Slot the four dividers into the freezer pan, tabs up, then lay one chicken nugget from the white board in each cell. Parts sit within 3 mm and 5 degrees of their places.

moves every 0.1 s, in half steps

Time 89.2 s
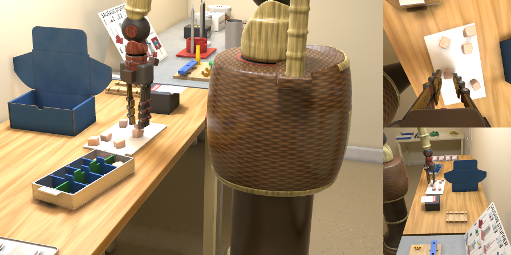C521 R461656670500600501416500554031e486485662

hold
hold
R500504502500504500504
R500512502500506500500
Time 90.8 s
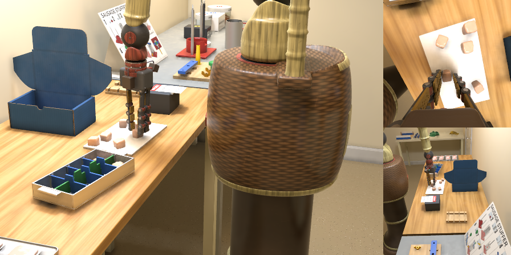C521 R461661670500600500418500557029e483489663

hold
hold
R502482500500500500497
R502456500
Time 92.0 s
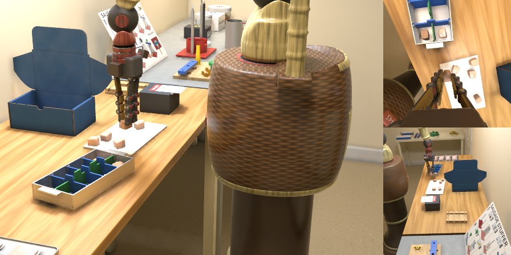C521 R454644641500600501416500554021e490476642

R483500395498496500500
R485498397
R483498395498496500500
R481498396
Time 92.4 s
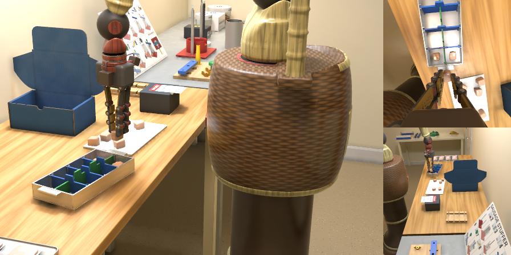C521 R451644620500600502415499552021e489477629

R481500396498496500500
R481500396
R482504402496498501500
R484510412496498501500
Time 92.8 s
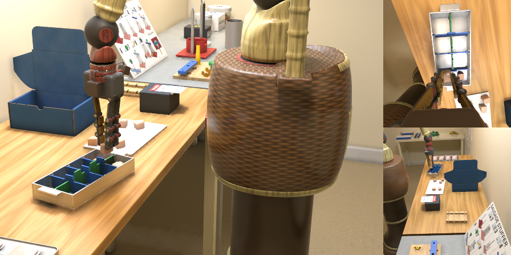C521 R446645599500600501414499551021e489480616

R491518439
R497524472498498500500
R499520496
R503510504
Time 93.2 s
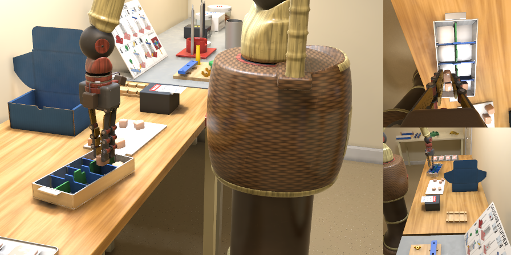C521 R445650593500600501413500550021e486485611

hold
hold
hold
hold
hold
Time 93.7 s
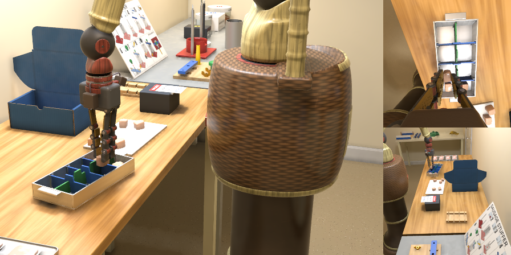C521 R445650593500600501413500550021e486485611

hold
hold
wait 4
R503512504
R501528504
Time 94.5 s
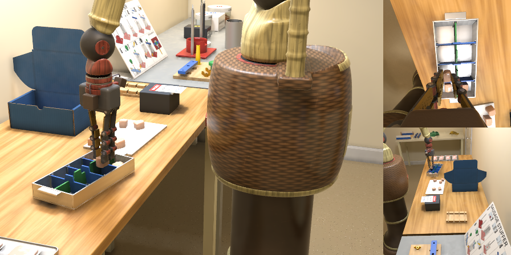C521 R445652593500600500413500550021e485485610

R501536504500498500500
R500534502
R505530503
R505526503
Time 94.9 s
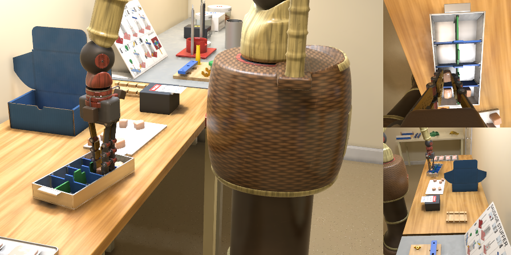C521 R445659593500600501413500549021e481492609

R502514502
hold
R502496502
hold
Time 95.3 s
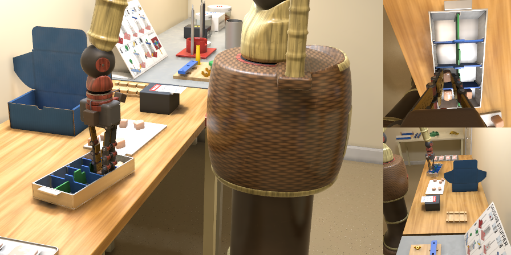C521 R445661593500600501413500549021e480493608

hold
hold
hold
R502496502500500500508
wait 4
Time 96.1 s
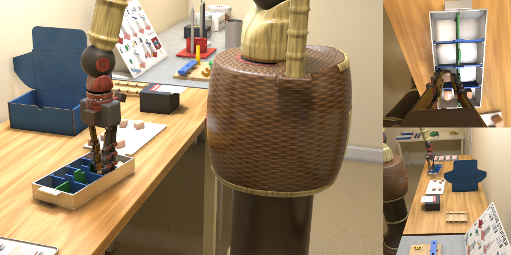C521 R445661593500600501413500549024e480493608

hold
R502492502
R502468502
R503444506500502500500
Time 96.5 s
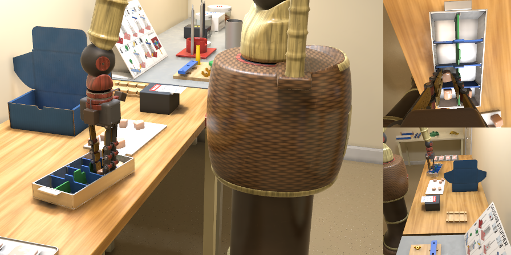C521 R445659594500600501413500549028e481492609

R509440535500508500500
R513458573500514500500
R516478599500518500500
R518490607500520500500
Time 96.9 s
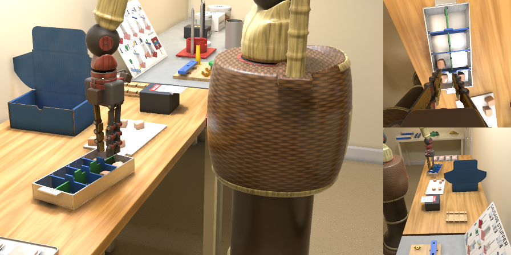C521 R447650605500600500417499556029e485483618

R520498608500520500500
R520498608500520500500
R518498609502520500500
R520498608502520500500
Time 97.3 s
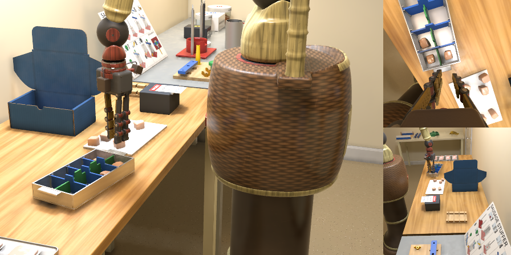C521 R450650628500600500426500567029e485481632

R518498609502520500500
R520498610502520500500
R518498610502520500500
R518498610502520500500
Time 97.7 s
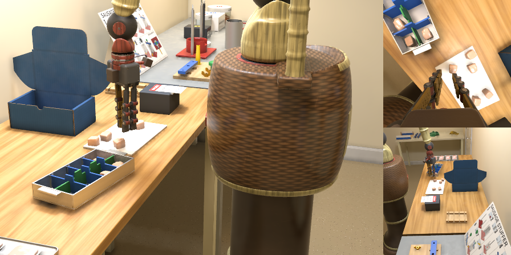C521 R454650650500600499436500577029e486481647

R518498610502522500500
R520500610502522500500
R518500610502520500500
R518502609502520500500
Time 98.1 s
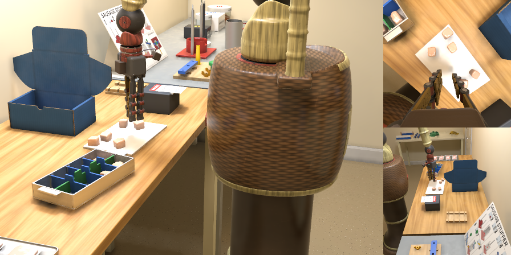C521 R458650672500600499448501586029e489481662

R516510597502518500500
R515520581502516500500
R509524547
R503524518
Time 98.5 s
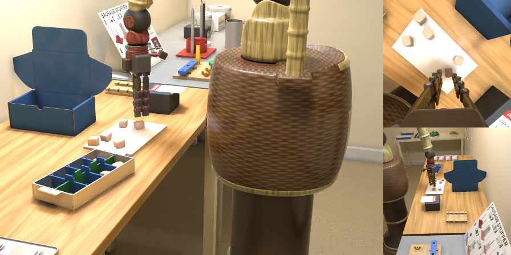C521 R461654688500600499458501591029e490485674

R500514500
R501506496
R500498498502500502500
hold
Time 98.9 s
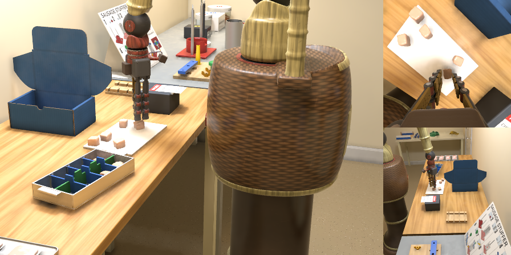C521 R461656688500600500458500591029e488487674

hold
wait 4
R502498498
hold
hold
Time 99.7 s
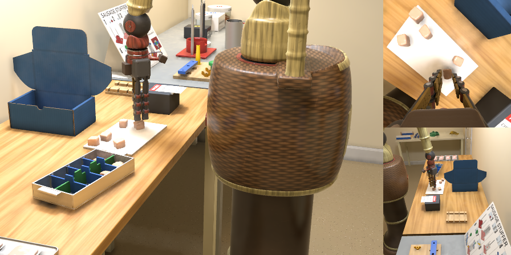C521 R460656688500600500458500591029e488487674

hold
R502506500500502500506
R502514500
R504520499
R502518500
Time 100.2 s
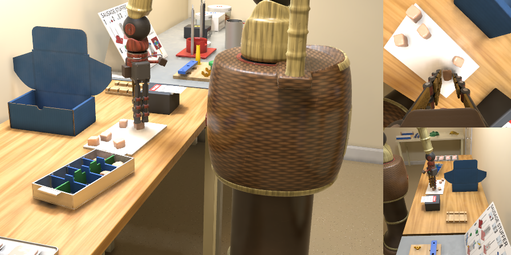C521 R460659688500600500459500591034e487489675

R504510499
hold
R502496500
hold
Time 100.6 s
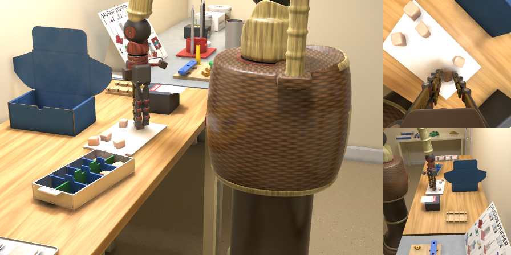C521 R461661688500600500459500591035e486490675

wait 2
R502498500500500500488
hold
R502496498
hold
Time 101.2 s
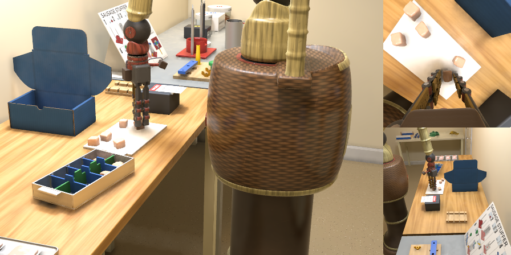C521 R461661688500600500459500591035e486491675

hold
hold
hold
hold
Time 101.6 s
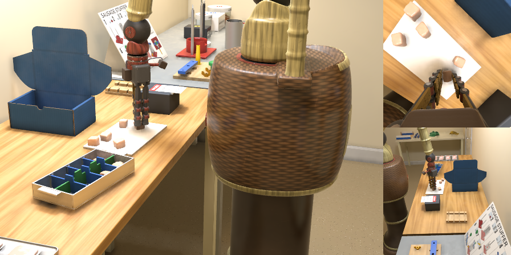C521 R460661688500600500459500591025e486490675

hold
hold
R502482500
R502456500
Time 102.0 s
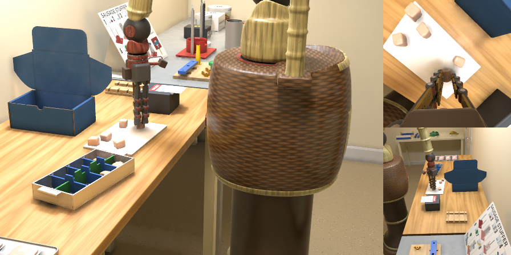C521 R460659688500600500459500591023e486490675

R498434488500496500500
R494426467500490500500
R483436440500484500500
R474456417500480500500
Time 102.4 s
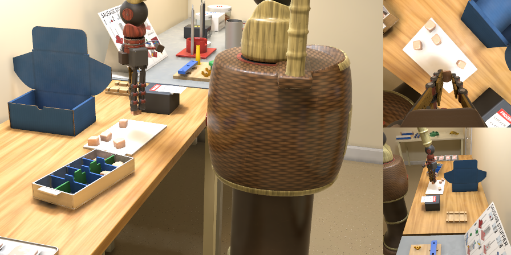C521 R458646680500600501451499587023e492479667

R469480400500480498500
R466492394500480500500
R468498394498480500500
R470498396498480500500
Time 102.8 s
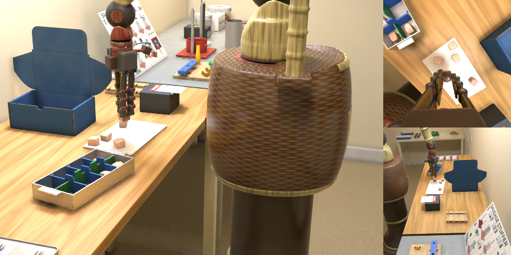C521 R451644659500600501439499580023e490477653

R469498396498480500500
R469498396498480500500
R469500396496480501500
R467500396496480501500
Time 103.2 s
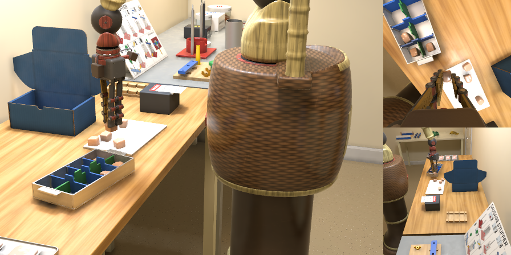C521 R444644637500600501429499570023e486478640

R467498398498480500500
R469498396498478500500
R469498396498478500500
R469500396498480500500
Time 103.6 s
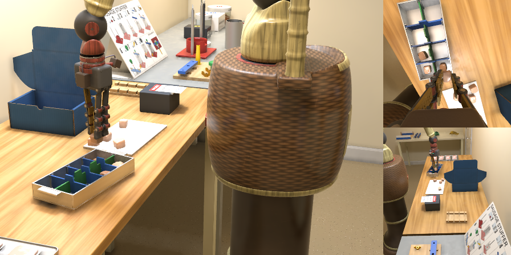C521 R436644616500600502419499559023e484481627

R470504404498482500500
R474512413496482501500
R480518439496486501500
R493522473
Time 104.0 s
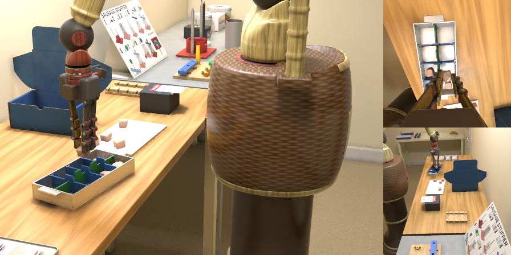C521 R431648600500600501413500549023e481486617

R499518496
R503510504
hold
hold
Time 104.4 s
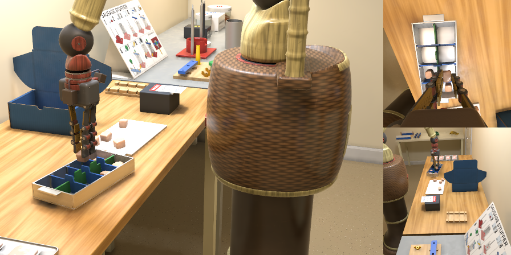C521 R431650600500600500413500549023e480488616

hold
hold
hold
R503496506
hold
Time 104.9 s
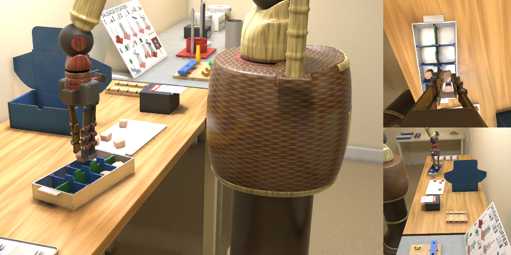C521 R431650600500600500413500549023e480488616

R503496504
hold
hold
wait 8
R503512504
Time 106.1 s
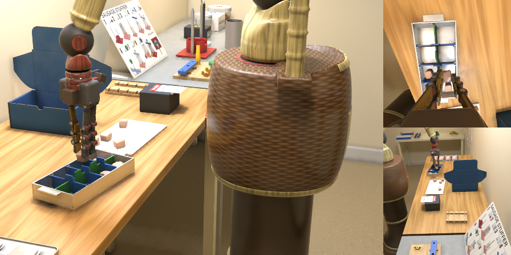C521 R431650601500600500413500549023e480488616

R503526504
R503536504
R502534502
R504530501
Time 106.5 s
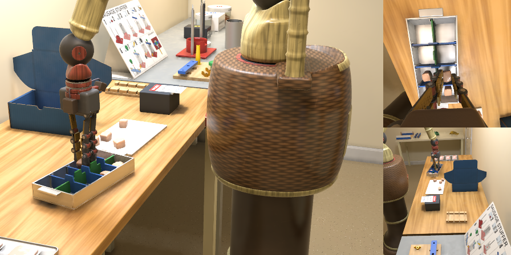C521 R431657601500600500413500549023e476493615

R504524501
R502512502
R505504503
hold
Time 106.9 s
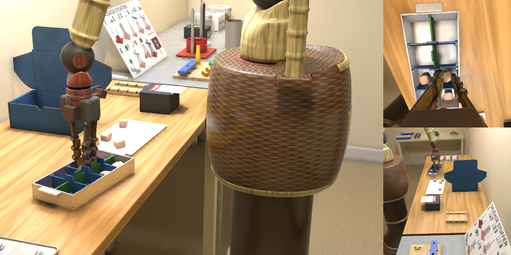C521 R431661601500600500413500549023e475496615

hold
hold
hold
hold
R502496502500500500506
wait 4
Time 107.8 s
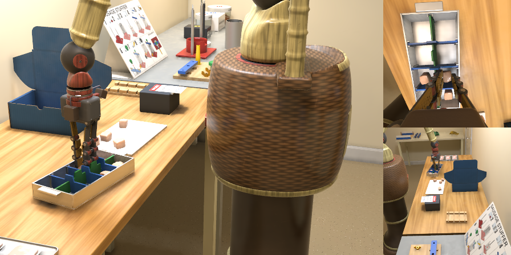C521 R431661601500600500413500549024e475496615

hold
R504492501
R504468501
R505444507500502500500
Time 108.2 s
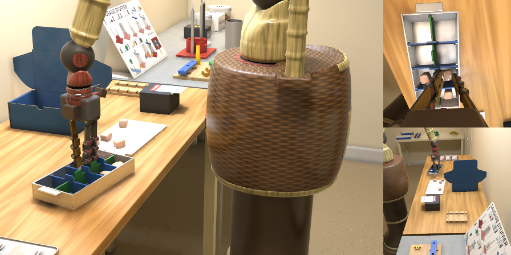C521 R431659601500600500413500549028e476494615

R514440534500512500500
R525458569500522500500
R534478593500530500500
R535492603500534500500
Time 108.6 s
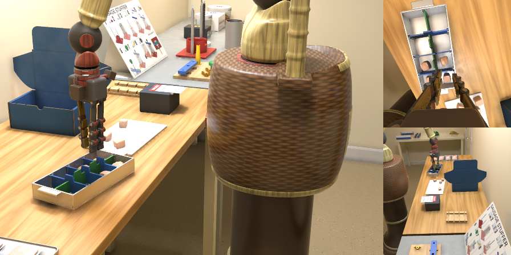C521 R436650612500600500420500561029e481486623

R538498605500534500500
R537498603502532500500
R539500603502532500500
R539502601502532500500
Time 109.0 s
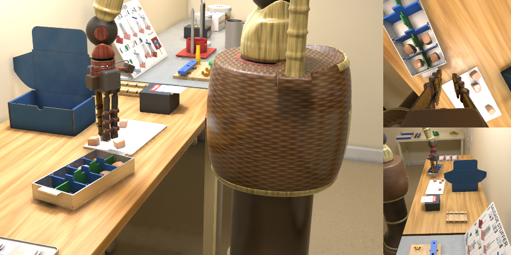C521 R443650634500600500437500578029e483483636

R536512593502532500500
R529520578502526500500
R517524546502516500500
R505522517
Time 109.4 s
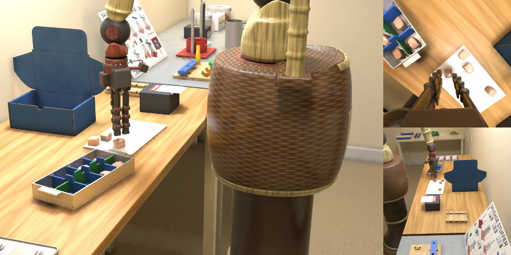C521 R449654649500600500452500588029e482485646

R502514500
R502506498
hold
hold
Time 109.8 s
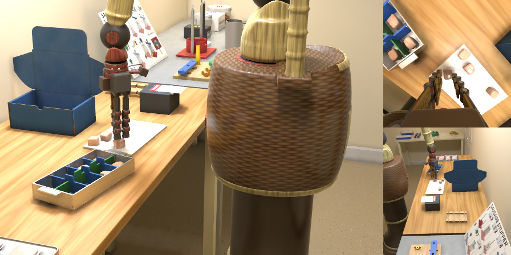C521 R449656649500600501452500588029e481487646

hold
R503506504500502500506
R501516506500504500500
R503520504
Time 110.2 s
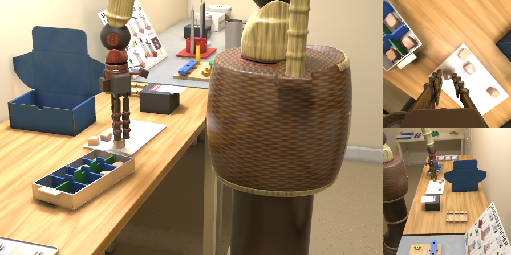C521 R449658649500600501454500589029e480488646

R500518502
R502510502
hold
hold
